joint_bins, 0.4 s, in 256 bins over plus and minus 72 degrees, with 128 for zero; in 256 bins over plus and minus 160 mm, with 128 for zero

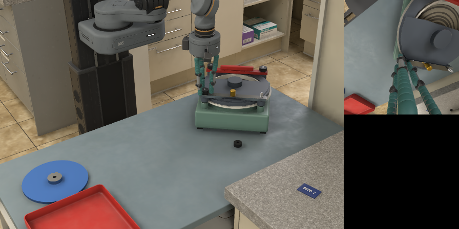R joints -45 47 29 110 -12 48 152, 519 95 149, 0 0 -100, -22 98 0, 30. Torso joints 806. Base. Camera 1741 -803 993, -72 45 -53, 55 84 -3

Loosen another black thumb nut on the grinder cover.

128 128 128 128 128 128 131 45 128 128 128 128
